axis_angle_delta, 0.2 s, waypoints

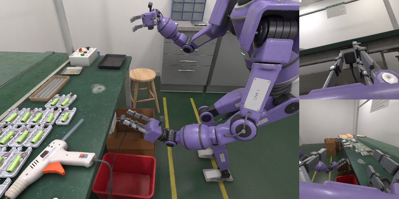R 592 -215 1026, 27 96 -7, 94 -27 -19, 128. L 639 229 675, 87 1 49, 1 -100 0, 34. Camera 539 816 1195, 0 -83 -56, -100 -2 2

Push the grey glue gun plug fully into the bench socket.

left position: 0.6 0.0 0.0; rotation: -0.53 0.84 0.14 0.1; gripper: 0.0
